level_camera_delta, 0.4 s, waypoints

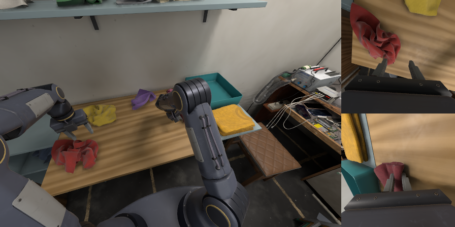R 86 620 545, 56 79 23, -74 61 -29, 19. L -402 482 319, 0 100 0, 86 0 50, 60. Base. Camera 1422, 0 73 68, 100 0 0

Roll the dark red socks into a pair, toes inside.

R502502500500500499493 L500500500 B500500500
